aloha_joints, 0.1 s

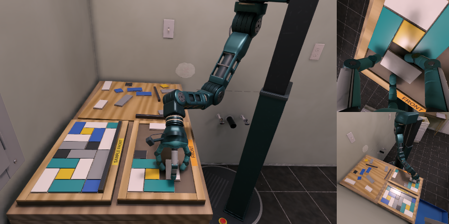R joints -79 30 78 40 -67 134, 89 559 44, -17 22 -96, 53 -80 -28, 62, tips 0 -39 152, 34 20 152, -34 20 152. Torso joints 663. Base. Camera -156 1027 565, 45 -75 -49, -84 -54 6
[-1.383, 0.517, 1.369, 0.694, -1.175, 2.343, 0.42, 0.000, -0.039, 0.152, 0.034, 0.020, 0.152, -0.034, 0.020, 0.152, 0.663, 0.000, 0.000, 0.000]

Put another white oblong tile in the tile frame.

[-1.406, 0.487, 1.426, 0.642, -1.158, 2.334, 0.42, 0.000, -0.039, 0.152, 0.034, 0.019, 0.152, -0.034, 0.019, 0.152, 0.663, 0.000, 0.000, 0.000]
